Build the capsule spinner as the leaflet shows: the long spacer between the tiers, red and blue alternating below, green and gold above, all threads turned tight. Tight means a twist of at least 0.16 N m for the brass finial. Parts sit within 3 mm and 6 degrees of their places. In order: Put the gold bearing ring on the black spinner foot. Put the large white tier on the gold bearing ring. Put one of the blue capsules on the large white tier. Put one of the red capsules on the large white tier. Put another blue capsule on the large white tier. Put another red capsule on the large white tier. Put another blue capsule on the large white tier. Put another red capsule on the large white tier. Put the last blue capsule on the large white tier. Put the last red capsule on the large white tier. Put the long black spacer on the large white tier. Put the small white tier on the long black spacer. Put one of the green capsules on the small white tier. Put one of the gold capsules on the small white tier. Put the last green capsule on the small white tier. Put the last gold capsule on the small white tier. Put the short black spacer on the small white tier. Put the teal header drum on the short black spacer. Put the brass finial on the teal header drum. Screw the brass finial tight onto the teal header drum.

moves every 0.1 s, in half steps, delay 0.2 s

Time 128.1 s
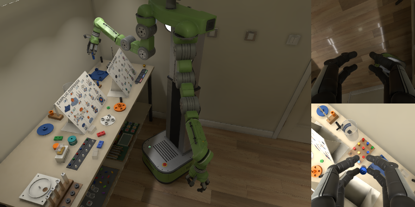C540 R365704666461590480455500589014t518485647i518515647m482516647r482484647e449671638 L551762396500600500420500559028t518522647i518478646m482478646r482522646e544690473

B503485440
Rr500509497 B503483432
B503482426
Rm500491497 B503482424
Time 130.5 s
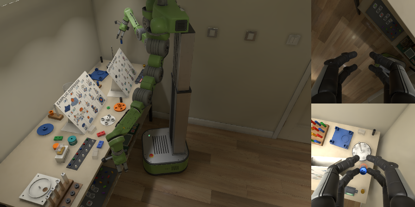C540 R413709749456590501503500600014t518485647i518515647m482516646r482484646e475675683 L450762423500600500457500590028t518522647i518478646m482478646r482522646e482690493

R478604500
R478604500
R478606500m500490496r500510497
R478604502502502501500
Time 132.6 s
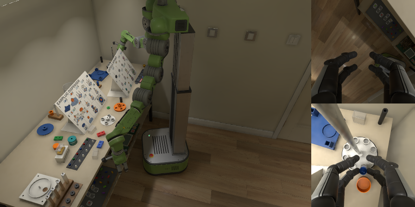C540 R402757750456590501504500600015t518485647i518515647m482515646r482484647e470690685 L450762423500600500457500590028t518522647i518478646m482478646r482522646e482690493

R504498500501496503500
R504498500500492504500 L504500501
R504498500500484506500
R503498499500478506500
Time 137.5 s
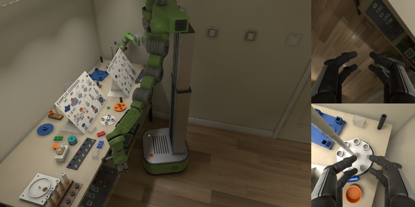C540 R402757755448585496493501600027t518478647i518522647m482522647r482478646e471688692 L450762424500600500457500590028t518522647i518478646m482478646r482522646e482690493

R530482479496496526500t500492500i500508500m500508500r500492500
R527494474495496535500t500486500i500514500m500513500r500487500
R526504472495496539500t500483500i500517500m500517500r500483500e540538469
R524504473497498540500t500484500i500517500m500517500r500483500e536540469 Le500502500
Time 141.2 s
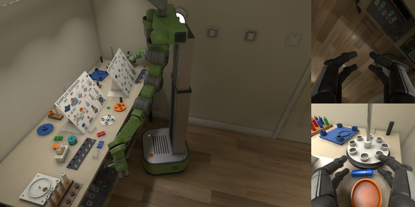C540 R414778744412547488487500599074t518455647i518545647m482545647r482455647e486718683 L450779424500600500457501590028t518522647i518478646m482478646r482522646e482706493

R502506501
hold
R503502499
Rt500505500i500495500m500495500r500505500
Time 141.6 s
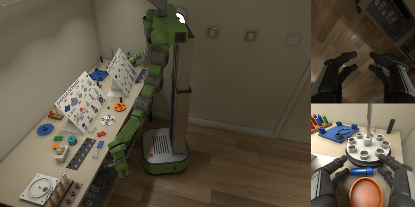C540 R414780744412547489487500599074t518455647i518545647m482545647r482455647e486718684 L450779424500600500457501590028t518522647i518478646m482478646r482522646e482706493

hold
Rr500505500
Rt500505500i500495500m500495500r500505500
Rt500505500i500495500m500495500r500505500
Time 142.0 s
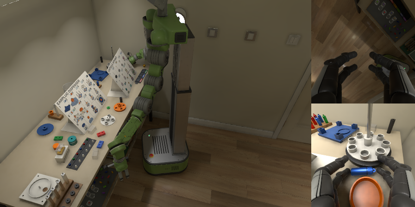C540 R414780744412547489487500599065t518459647i518541647m482541647r482459647e486718684 L450779424500600500457501590028t518522647i518478646m482478646r482522646e482706493

Rt500501500i500499500m500499500r500501500
Rt500506499i500490499m500490499r500510499
Rt500513497i500480496m500479496r500521496
Rt500517496i500475494m500473494r500526494
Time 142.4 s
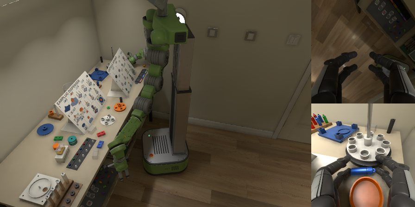C540 R414780744412547489487500599057t518463647i518537647m482538647r482462647e486718684 L450779424500600500457501590028t518522647i518478646m482478646r482522646e482706493

Rt500497501i500505501m500498500r500501500
Rt500490502r500501500
Rr500502500
Rm500497500
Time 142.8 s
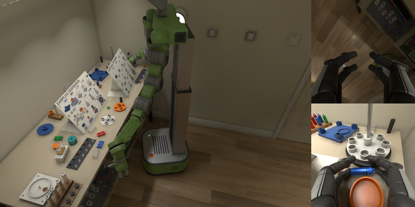C540 R414780744412547489487500599043t518469646i518528646m482537647r482462647e486718684 L450779424500600500457501590028t518522647i518478646m482478646r482522646e482706493

R502498501r500504500
R502494501m500496500
R502486501r500505500
R502478501m500495499
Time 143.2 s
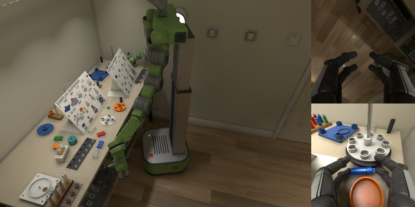C540 R414780744412547489487500599054t518465646i518535647m482538647r482462647e486718684 L450779424500600500457501590028t518522647i518478646m482478646r482522646e482706493

R502466501r500506499
R502456501m500494499
R502456501
R502466501m500493499r500506499
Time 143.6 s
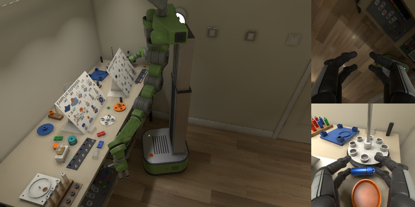C540 R414773744412547489487500599054t518464646i518535647m482538647r482463647e486717681 L450779424500600499457501590028t518522647i518478646m482478646r482522646e482706494

R502480501r500507499
hold
Rm500492499
Rr500508499
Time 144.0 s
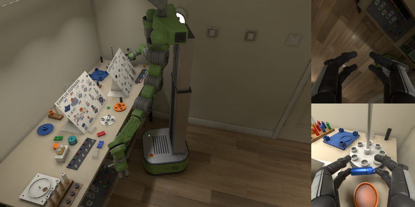C540 R414768744412547489487500599054t518464646i518535647m482537647r482463647e487717680 L450779424500600500457501590028t518522647i518478646m482478646r482522646e482706493

hold
R499490502500502500500m500491499 L498496510500502500500
R493474502r500509499 L492492525500506500500
R487452501500504500500 L480486550500512500500
R480426501500506500500m500490499 L468478576500518500500
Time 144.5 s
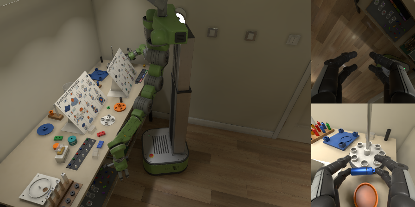C540 R413766744412547489488500599054t518464646i518535647m482537647r482463647e487716679 L449778426500600499459501591028t518522647i518478646m482478646r482522646e482707496

R476410501500508500500r500510499 L460472592502520501500
R475402503499508502500 L459472598502522501500
R473400502499508502500m500490499 L459472600502522501500
R473400502499508502500r500511499 L458472602503524499500
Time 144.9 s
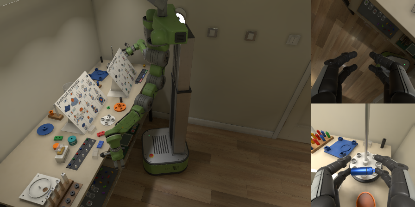C540 R408749745412547494494500600054t518464646i518535647m482537647r482463647e486713675 L442773443500600499472501596028t518522647i518478646m482478646r482522646e482712509

R473400502500508500500m500489499 L456470601503524499500
R473400502500508500500 L457472599503522499500
R473404498499508502500r500512499 L457472599502522501500e503504546
R470410488501506503500m500488499 L457472599502522501500e503504542
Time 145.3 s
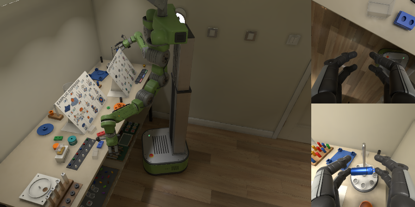C540 R402729745412548500500500600054t518464646i518535647m482537647r482463647e484708674 L433767464500600499488501599028t518522647i518478646m482478646r482522646e483713522

R462426472r500512498 L459472600503522499500
R451446451506496502500r500512498 L459472600504524500500
R445464433507492503500m500487498 L459472600504524500500
R442470423509490504500r500513498 L457472599502522501500
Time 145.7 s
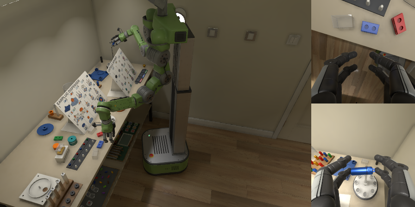C540 R394713740412547502502498600054t518464646i518535647m482537647r482463647e482704672 L424762484500600499504501600028t518522647i518478646m482478646r482522646e484713530

R440472418509490504500 L457472599502522501500
R440474418507490505500 L459472600502524501500
R439474420507488505500m500486497r500513497 L459470600503524499500
R441476421507488503500 L459470600503522499500e479488520
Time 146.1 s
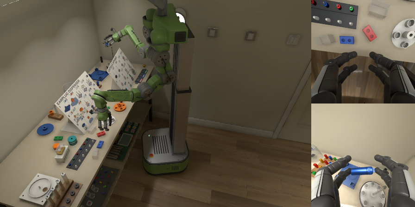C540 R381708724411545500495492600054t518464646i518535647m482537647r482463647e480705665 L415756505500600499520501598028t518522647i518478646m482478646r482522646e484710536

R441474421509490504500 L459472600502522501500
R441474421507490503500m500486497r500514497 L459472600502522501500
R439472420507490505500 L459470600502522501500
R440474418509490506500m500486497 L459470598502522501500
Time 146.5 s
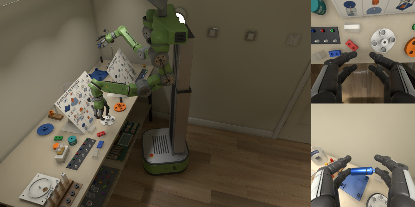C540 R368703707410543495488486598054t518464646i518535647m482537647r482463646e477705662 L406750526500600499536501593028t518522647i518478646m482478646r482522646e479706541

R442478419509492504500m500485498r500515498 L461470599502522501500
R443478422509494504500 L462470597502522501500
R452482432507496505500 L467474584502520501500
R464486449505498504500r500516498 L476482561502516501500e470488521
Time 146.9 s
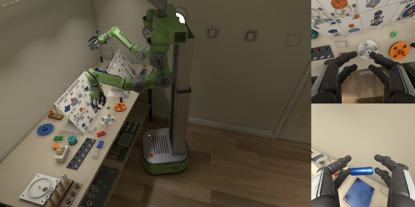C540 R355698691409541493483480596054t518464646i518535647m482537646r482463646e472704659 L397744546500600499550501586028t518522647i518478646m482478646r482522646e472701546

R480490469r500516497 L485488537e480496512
L496494516e491498505
Rm500484497r500517497 L501496503502502501500e497498501
Le500502500
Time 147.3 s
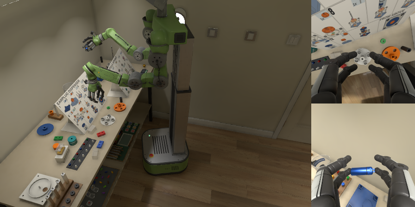C540 R349697683409540493483477596054t518464646i518535647m482537647r482463646e470704657 L393742555500600499556501583028t518522647i518478646m482478646r482522646e468699549

L503500497502500501500
hold
Rm500483497r500517497
hold
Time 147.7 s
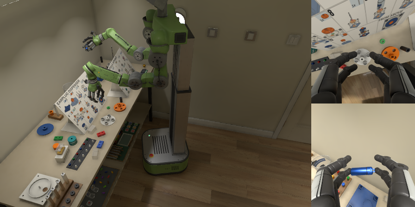C540 R350697684409540493483477596054t518464646i518535647m482537647r482463646e470704657 L393742555500600500557500582028t518522647i518478646m482478646r482522646e468699549

R503496497r500518497 L503498497
hold
Rm500482497
hold
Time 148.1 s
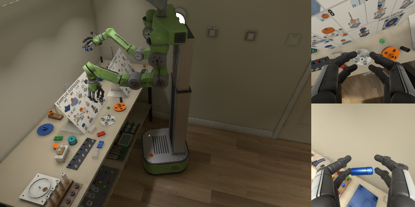C540 R350697683409540493483477596054t518464646i518535647m482537647r482463646e470704657 L393742555500600500557500582028t518522647i518478646m482478646r482522646e468699549

L501500498
Rr500519497
B500501500
B499502499
Rm500481497 B499504499
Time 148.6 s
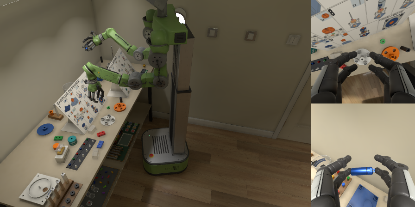C540 R350697683409540493483477596054t518464646i518535647m482537647r482463647e470704657 L393742555500600500557500582028t518522647i518478646m482478646r482522646e468699549

Rm500481496 B499506498
B499507498
Rr500520496 B498508497
Rm500480496 B498509497
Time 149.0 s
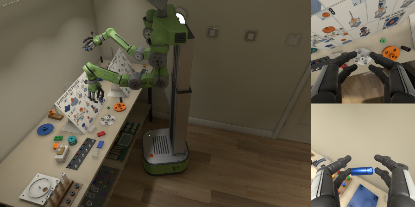C540 R351697683409540493483477596054t518464646i518535647m482537647r482463647e471704655 L393742554500600500557500582028t518522647i518478646m482478646r482522646e468699547

B498510497
B498510497
B498510497
B498510497
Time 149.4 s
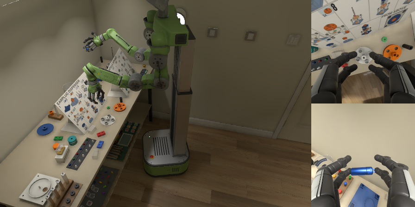C540 R352697680409540494484477596054t518464646i518535647m482537647r482463647e473704652 L394742551500600500558500582028t518522647i518478646m482478646r482522646e469699544

Rr500521496 B497510497
Rm500479496 B497510497
B498509497
B499508498
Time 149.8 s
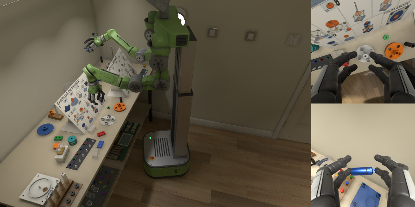C540 R355697677408540495485477596054t518464646i518535647m482537647r482463647e475704648 L395742548500600500558500581028t518522647i518478646m482478646r482522646e470699540

B499506498
Rr500522495 B499505499
B499504499
hold
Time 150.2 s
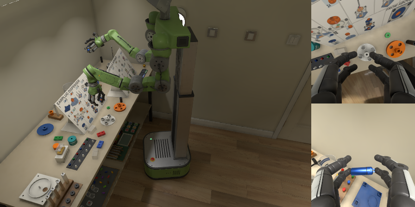C540 R356696675408540496486477596054t518464646i518535647m482537647r482463647e475704646 L396742546500600500559500581028t518522647i518478646m482478646r482522646e470699538

Rm500478496 B499505498
R503498499 B497515495
B493531490
Rm500478495 B490545486
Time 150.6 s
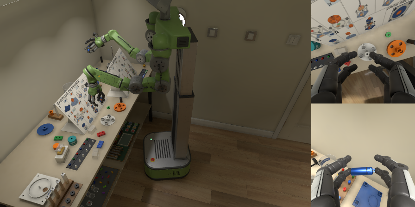C540 R357697675408540496486478596054t518464646i518535647m482537647r482464647e477704643 L396742545500600500559500581028t518522647i518478646m482478646r482522646e471699535

Rr500523495 B489554484
B489557483
Rm500477495 B489554484
B490546486
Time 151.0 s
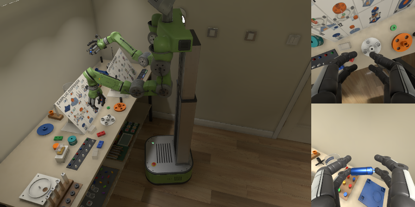C540 R366696662408540500490477597054t518464646i518535647m482537647r482464647e485704624 L400742531500600500562500578028t518522647i518478646m482478646r482522646e474699517

B493533489
B496518494
hold
hold
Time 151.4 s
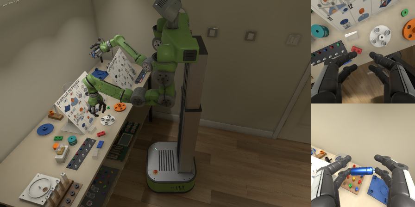C540 R374696650408540503494477597054t518464646i518535647m482536647r482464647e490704612 L403742518500600501565499576028t518522647i518478646m482478646r482522646e476699504

Rr500524494
Rm500476495
hold
Rm500476494
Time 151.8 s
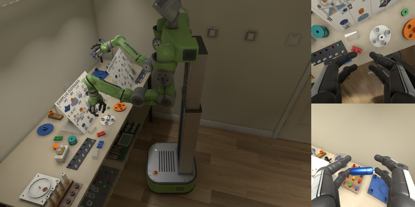C540 R373697652408540503494478597054t518464646i518535647m482537647r482464647e490704612 L403742519500600500565500576028t518522647i518478646m482478646r482522646e476699505

hold
Rr500524494
hold
hold
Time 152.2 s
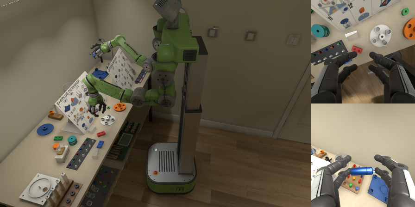C540 R374696650408540503493477597054t518464646i518535647m482536647r482464647e490704611 L403742518500600500565500576028t518522647i518478646m482478646r482522646e476699504

Rm500475494r500525494
hold
R499496496
R486492492504500501500
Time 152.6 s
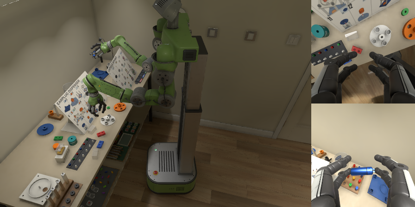C540 R374697651408540503493477597054t518464646i518535647m482536647r482464647e490704611 L403742519500600500565500576028t518522647i518478646m482478646r482522646e476699504

R464486488508498502500
R437476481512496503500
R418470476515496506500
R406466470519496507500
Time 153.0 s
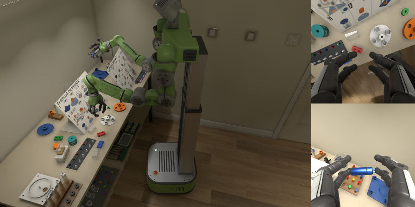C540 R368695649408539504493474596054t518464646i518535647m482536647r482464647e485703613 L403742518500600500565500576028t518522647i518478646m482478646r482522646e476699504

R407468468519496507500m500474494r500526494
R416470465517496507500
R437480458517496507500
R475500439515496506500
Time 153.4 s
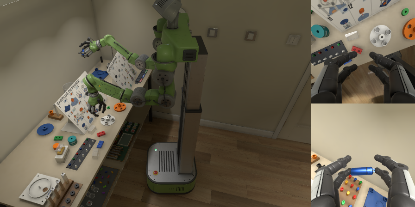C540 R349689644406535505491462592054t518464646i518535647m482536647r482464647e472697613 L403742519500600500565500576028t518522647i518478646m482478646r482522646e476699504

R512522425514498504500
R538536413512498503500r500526493
R547540409511498505500m500474493
R550544408509496505500
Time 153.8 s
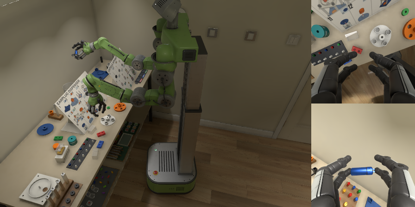C540 R345691631405532506490453588054t518464646i518535647m482536647r482464647e475702607 L403742519500600500565500576028t518522647i518478646m482478646r482522646e476699504

R550546408509496505500m500473493
R549546410510496503500r500527493
R549546410510498503500
R549544410509498505500
